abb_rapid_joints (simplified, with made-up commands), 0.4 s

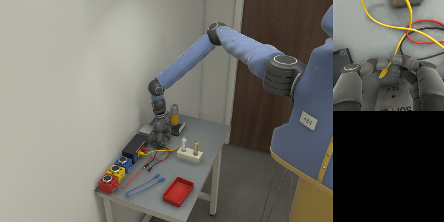R joints 91 112 -126 98 -58 0 59, 204 -842 4, -3 10 -99, 96 27 -1, 0, tips 0 -12 159, 15 11 160, -15 10 160. Torso joints 832. Base. Camera 1133 431 1243, -50 -67 -54, -79 61 -2
MoveAbsJ [90.8,112.2,-126.3,98.3,-58.0,-0.4,59.0], v10, fine, tool0;
g_MoveTo 0.2;
Set_thumb [0.0,-12.0,159.0];
Set_index [15.2,10.9,159.8];
Set_middle [-15.2,10.5,159.6];
Set_torso [832.4];
Set_base [0.0,0.0,0.0];

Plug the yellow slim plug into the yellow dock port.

MoveAbsJ [90.8,111.8,-126.7,98.0,-57.8,-0.2,59.1], v10, fine, tool0;
g_MoveTo 0.0;
Set_thumb [0.0,-10.4,157.9];
Set_index [15.2,4.5,160.1];
Set_middle [-15.2,8.1,160.7];
